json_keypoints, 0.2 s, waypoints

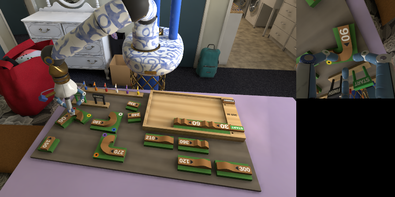R 437 -289 55, -1 0 -100, -92 -40 1, 40, tips 0 -28 132, 24 14 133, -24 14 133. Base. Camera 982 78 594, -76 -5 -65, -7 100 0
{"arm": {"points": [438.5, -289.4, 174.7, 464.9, -277.0, 54.6, 409.9, -301.0, 55.0], "thumb": [0.0, -28.3, 132.3], "index": [24.0, 14.0, 132.7], "middle": [-24.3, 13.6, 132.8]}, "base": [0.0, 0.0, 0.000]}

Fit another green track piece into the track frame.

{"arm": {"points": [436.7, -292.4, 167.5, 464.8, -282.2, 47.5, 408.6, -303.8, 47.6], "index": [24.2, 14.2, 132.8], "middle": [-24.6, 13.7, 132.9]}}
